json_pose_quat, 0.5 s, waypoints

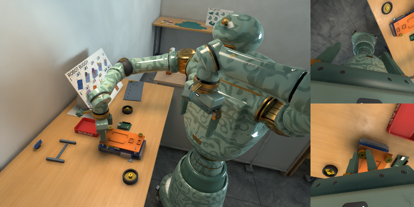R 532 -219 90, 0 0 -100, -28 -96 0, 20. L 334 103 350, 0 0 -100, 0 -100 0, 110. Base. Camera 716 399 728, -49 -66 -57, -84 54 9
{"right": {"position": [0.532, -0.219, 0.090], "rotation": [0.001, 0.990, -0.140, 0.002], "gripper": 0.020}, "left": {"position": [0.334, 0.103, 0.350], "rotation": [0.000, -1.000, 0.000, 0.000], "gripper": 0.110}, "base": [0.000, 0.000, 0.000]}

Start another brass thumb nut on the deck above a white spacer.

{"right": {"position": [0.531, -0.218, 0.089], "rotation": [0.000, 0.991, -0.136, 0.001], "gripper": 0.000}, "left": {"position": [0.334, 0.102, 0.349]}, "base": [0.000, 0.000, -0.001]}
